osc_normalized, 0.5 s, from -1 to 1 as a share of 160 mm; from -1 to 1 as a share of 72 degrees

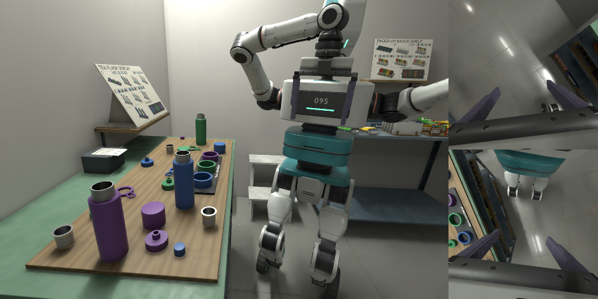R 372 18 271, 0 0 -100, 0 100 0, 128. L 584 413 277, 17 -1 -98, -3 -100 0, 128. Base. Camera 1071 88 394, -83 -45 -33, -49 87 2

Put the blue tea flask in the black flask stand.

[0.000, 0.000, 0.000, 0.000, 0.000, 0.000, -1.00, 0.001, 0.002, -0.002, 0.000, 0.000, 0.000, -1.00, 0.402, -0.001, -0.002]
